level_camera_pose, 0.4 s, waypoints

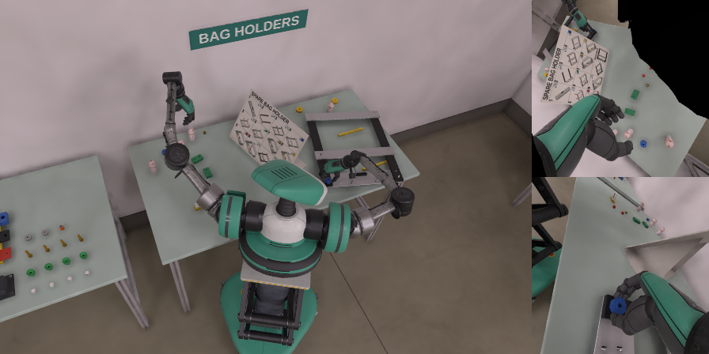R 415 1606 1205, 1 100 0, -99 1 17, 25, tips 15 27 124, 24 67 126, 6 67 125, -10 42 57, -22 42 51. L -308 1295 1278, -46 89 2, -89 -46 4, 44, tips 15 -17 125, 21 -76 125, 4 -76 125, -12 -77 122, -27 -79 109. Base. Camera 1652, 5 80 60, 100 -6 0
R604902551501600500401501517025t500500500i500500500m500500500r500500500l500500500 L423824570454589502411454504044t500500500i500500500m500500500r500500500l500500500 B500500500

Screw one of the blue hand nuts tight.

R604901551500600500432500574010t504524492i498487496m500487496r499500500l501499500 B500500499
